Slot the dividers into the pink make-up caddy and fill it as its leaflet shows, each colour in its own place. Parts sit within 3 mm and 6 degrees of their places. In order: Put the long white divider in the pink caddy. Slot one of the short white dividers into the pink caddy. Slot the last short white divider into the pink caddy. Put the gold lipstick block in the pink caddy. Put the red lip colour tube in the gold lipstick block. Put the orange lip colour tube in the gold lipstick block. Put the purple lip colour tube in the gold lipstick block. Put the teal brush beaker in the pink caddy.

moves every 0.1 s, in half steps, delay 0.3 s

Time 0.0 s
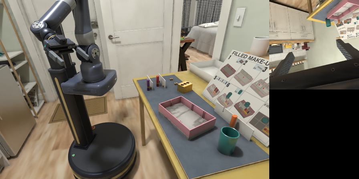C529 R438540392573546449552512585110e428461481

hold
B502497500
B506490500
B511480500
B517470500
B522461500
B526454500
B528449500
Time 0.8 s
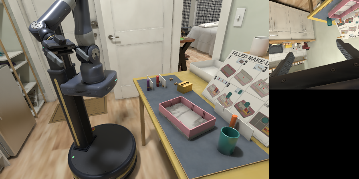C529 R440540384573546449552512585110e430461472

B530446500
B531445500
B532444500
B530446500
B528450500
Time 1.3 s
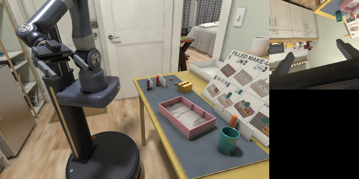C529 R449540352573546449552512585110e439461441

B524457500
B521464500
B516473500
B510483500
B504492500
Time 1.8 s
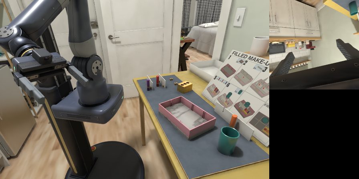C529 R457540323573546449552512585110e447461412

hold
hold
hold
hold
R508502498496492505460
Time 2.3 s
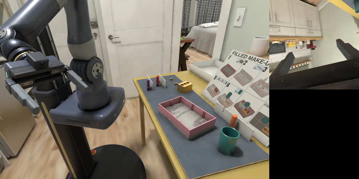C529 R459540319573546449552512585110e448461407

R518502495492482511460
R528502489486470517460
R538504486478460519460
R544506485473454522460
R549506485471448523460
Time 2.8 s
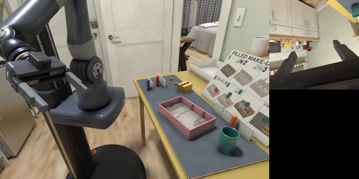C529 R462540317575549456539521590086e447461405

R550506486470448521460
R550508486469448519461
R551508488468448517500
R553510489468446517500
R555510492468446513500
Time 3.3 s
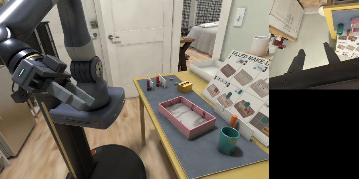C529 R476542313580556480488549586041e443461393

R556512494469446510500
R557514496469446510500
R560514497469446510500
R562514500470444507500
R561514503469444506500
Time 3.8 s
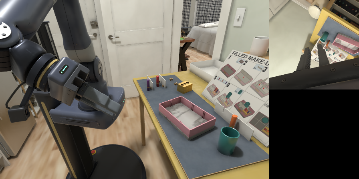C529 R491546311577564503443565550020e445463381

R562516505470444503500
R563518506470444500500
R565518510470444500500
R566518512470444500500
R568520515472444499500
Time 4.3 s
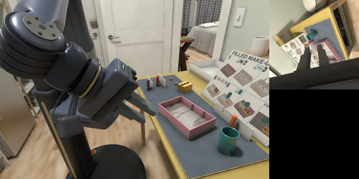C529 R509550312566572522428569493020e452466370

R569520517473442497500
R569520521474442494500
R568522524475442496500
R567522527475442496500
R569522530476442493500
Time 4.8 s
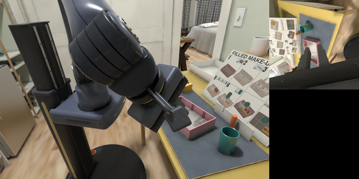C529 R528556316551579535448560439020e464471363

R569524535477442492500
R569524538477440492500
R568524540479440491500
R565524544480442493500
R565524548480440493500
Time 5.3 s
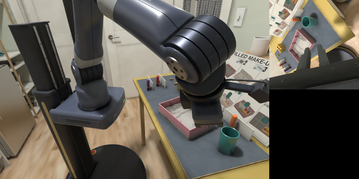C529 R547563325534585540496544410020e478477361

R566524553481440490500
R564526554483440489500
R561526558485440490500
R562526562485440490500
R560526567484440491500
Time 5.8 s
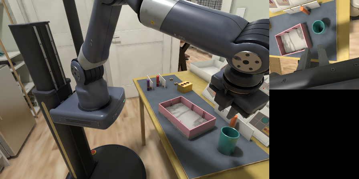C529 R566570338517591539551525418020e494485363

R557526571485438490500
R555526575487438489500
R552528578488438491500
R551528579488438491500
R549528580488438491500
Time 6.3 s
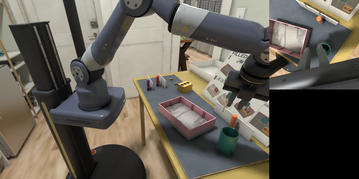C529 R583578357504595532590510458020e508493372

R543530579488442491500
R537546567492452493500
R526562547494464494500
R514560525497480495500
R503542510499494498500
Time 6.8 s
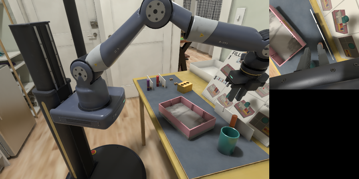C529 R596588378496598521599502512020e520503384

R497520499
hold
hold
hold
hold
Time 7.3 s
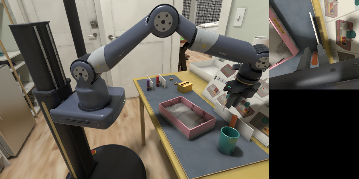C529 R598598381495598520598500521020e523508386

hold
hold
R497496499
hold
R497498499
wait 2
R505516502
R514534504
R515546506
R509548504499502498500
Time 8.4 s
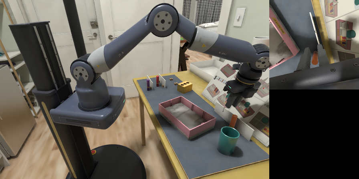C529 R598598381496598520598500521020e524509385

R504544503
R498534501
R497518499
hold
hold
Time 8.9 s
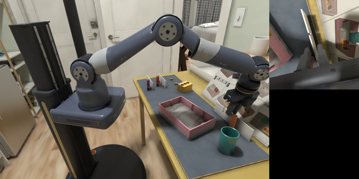C529 R601611382496598519598500520020e528517386

hold
R498498501500500500480
hold
hold
hold
R497488499
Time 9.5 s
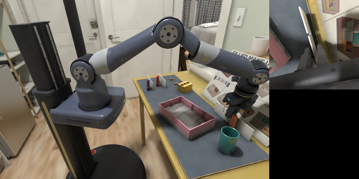C529 R601612382496598519598500520009e528518386

R497468499
R499438498
R499408498
R491398500500510500500
R480408504500530500500
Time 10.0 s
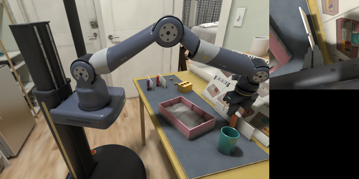C529 R601607382496598519598500520002e526514386

R471434505500550500500
R466468505501558502500
R466490505501562502500
R463498504500564500500
R462498505500564500500
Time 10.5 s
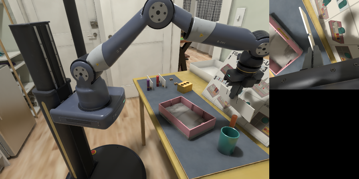C529 R597586383502598519600500492002e516497387

R463498504500564500500
R463498504500564500500
R462498505498564501500
R461496503498564501500
R462498502500566500500
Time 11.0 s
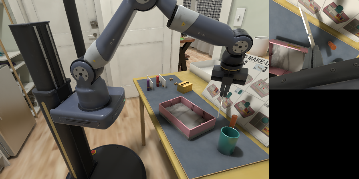C529 R587585385513598516577500436002e506485390

R462498502500566500500
R461498503501564502500
R461498503501564502500
R460498502500564500500
R460498502500564500500
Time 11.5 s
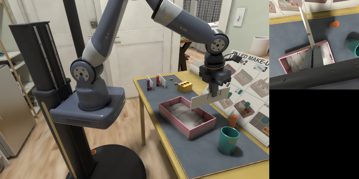C529 R577585386519598505526500403002e497478394

R461498503500564500500
R459500504498566501500
R458498503498566501500
R460500502500564500500
R458500503500566500500
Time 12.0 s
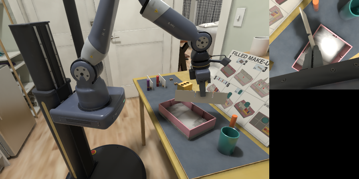C529 R567585387519598493465500406002e490473397

R459512504501562502500
R463528504500556500500
R473538501500542500500
R487540501500522500500
R496530500500508500500
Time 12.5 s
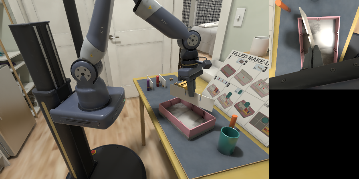C529 R556587388511598484418499443002e488472400

R497514499
R497502499
hold
hold
R499500498502500499500
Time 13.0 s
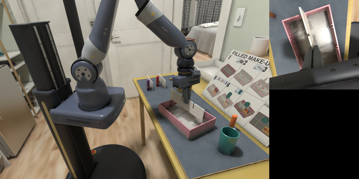C529 R553595388508598482410499456002e492474400

R504504498504500500500
R505506497507500501500
R502508499
R499510498
R500506496
R501502493
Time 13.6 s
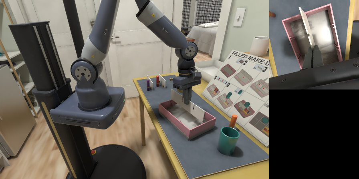C529 R554596388508599485410501456002e493475399

R500502496497500499500
R499504498495500498500
R500508500496500497500
R498508501496500497500
R498508501
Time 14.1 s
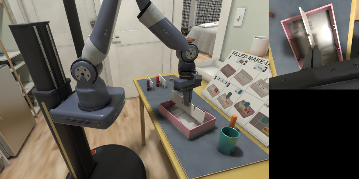C529 R554598387508598484410500456002e494476399

R498510501
R497510499
R497510499
R497510499
R500510500
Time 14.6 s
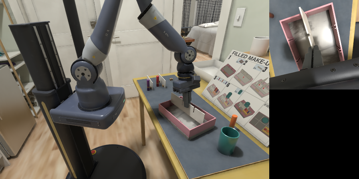C529 R554601388509598482410500456002e496477400

R500510500
R499510498
R497510499
R497510499
R500508500
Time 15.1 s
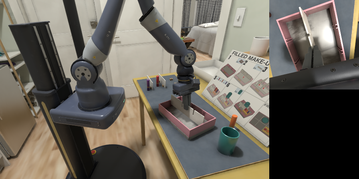C529 R554604388509598482410500456002e498478400

R500508500
R497510499
hold
R499502498
R500500500
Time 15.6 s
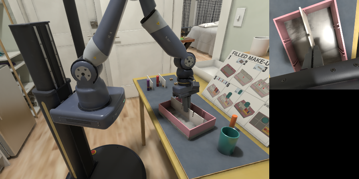C529 R554607388509598482410500456002e500480400

hold
R497500499502500499513
hold
R500500500500500500500
R500500500
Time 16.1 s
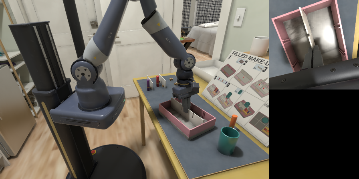C529 R554607388509598482410501456002e501480400

hold
R497484499
R497464499
R496444514500486500500
R496434534499468498500
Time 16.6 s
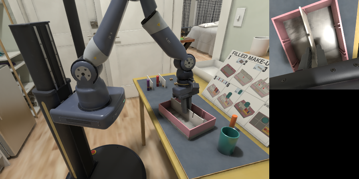C529 R554607388509598482410501456015e500479400

R493448554499452498500
R491476567497442499500
R492492573497436499500
R491498576499436498500
R491500576501436497500
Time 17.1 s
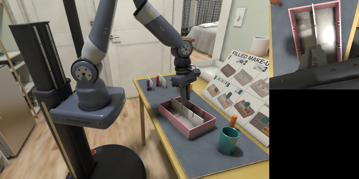C529 R553594397515598485425501433015e489472404

R490500574501436497500
R490498574501436497500
R489498575501436497500
R490498577501436497500
R489498575501436497500
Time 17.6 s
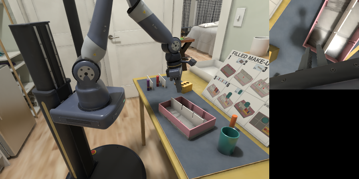C529 R552594418524597495478500402015e485471410

R489500575501434497500
R487500576501434497500
R487498576504436498500
R487498576504434498500
R489498575504434498500
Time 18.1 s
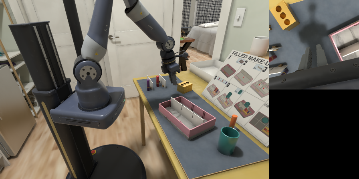C529 R549594439525596510539500408015e484471416

R487498576504434498500
R486498574504436498500
R484498575504436498500
R484498575504434498500
R485498572504434498500
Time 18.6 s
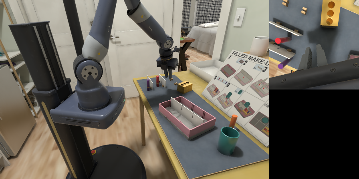C529 R545593461515596525585500448015e486474422

R485508568503438501500
R486524562503444501500
R489534543503460501500
R493534520502480499500
R498524505502492499500
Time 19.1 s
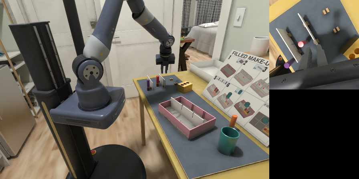C529 R541595481498595531600500506015e492481432

hold
hold
hold
R504508498500502500500
R509518500
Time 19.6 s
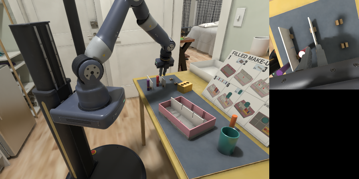C529 R541602486494595531598500521015e495484435

R506522499
R502522499
R499522498
R497520499
R499518498
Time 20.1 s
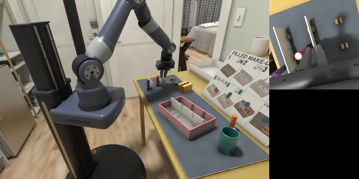C529 R542606486494595531598500520015e498487436

R499516498
hold
R497502499
hold
hold
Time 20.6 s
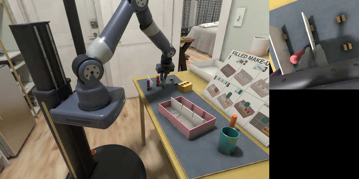C529 R542611486494595531598500520015e500490438

R499498498500500500485
hold
hold
hold
R499496498
R499480498
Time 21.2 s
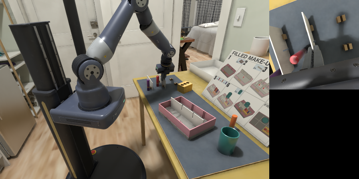C529 R542611486494595531598500520002e500490438

R499460494500502500500
R499434482500506500500
R504416466500512500500
R505418438500522500500
R509430413500530500500
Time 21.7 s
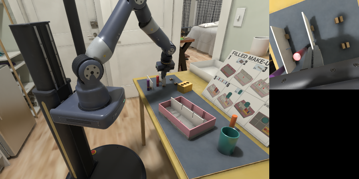C529 R542603484495595531598500518002e496485434

R512456393500536500500
R512478386498540501500
R512490381498542501500
R514496380499542498500
R515500378499542498500
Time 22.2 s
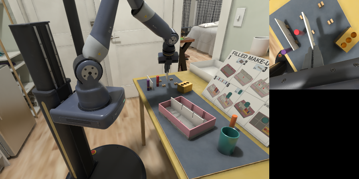C529 R545587460504595532599500488002e486473418

R513500379498542501500
R514500376498544501500
R514500376499544498500
R514500376499542498500
R514500376497542499500
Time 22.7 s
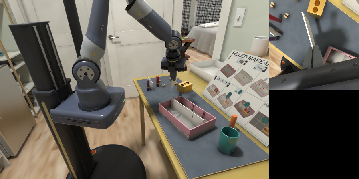C529 R549587427516595528587500450002e482469405

R513502379498542501500
R512502381498542501500
R513504390497538499500
R511508405499534498500
R508512432500524500500
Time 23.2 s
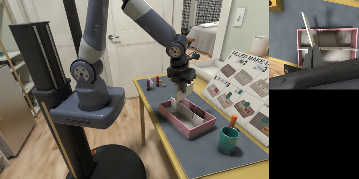C529 R552587393526595519560500420002e481469394

R504512457498514501500
R503506480497506499500
R501502493
hold
hold
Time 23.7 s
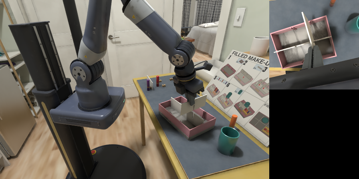C529 R554589377529595513544499410002e483471388

hold
hold
hold
R500500500
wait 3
R498502501
R498506501503500501500
R498510501
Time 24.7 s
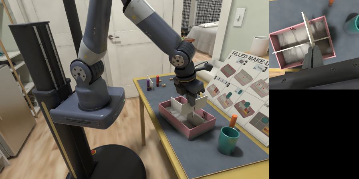C529 R555590377529595513543499410002e484471388

R499510498
R500510500498500501500
R498510501499500503500
R498510501499500503500
R499510498497500504500
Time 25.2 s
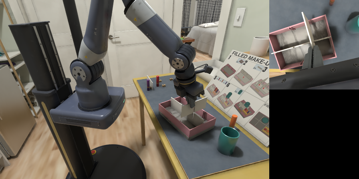C529 R555592377528595513543500410002e486472387

R500510500497500504500
R498510501
R497510499
R500508500
hold
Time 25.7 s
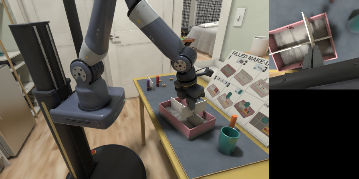C529 R555595377526596512543500410002e489473387

R501502502502500499500
R500504500503500496500
R497508499502500495500
R497510499502500495500
R497510499
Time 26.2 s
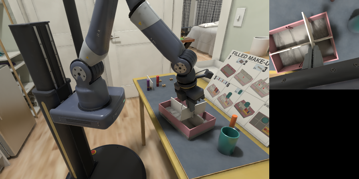C529 R555597377526596513543500410002e490474386

R497508499
R497510499
R497510499
R497510499
R498510501
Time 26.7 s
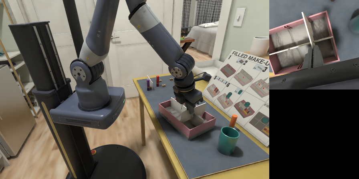C529 R555600377529595514544500410002e491475385

R498510501
R498510501
R497510499
R497510499
R500510500
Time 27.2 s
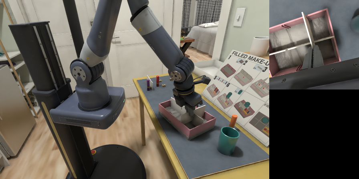C529 R555603377529595514544500410002e493477384

R500510500
R498510501
R497508499
hold
hold
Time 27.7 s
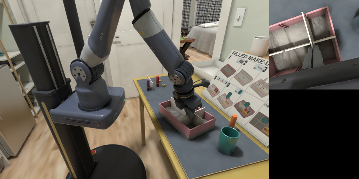C529 R555606377529595514544500410002e496478384

R500498500
hold
hold
hold
R497500499500500500518
hold
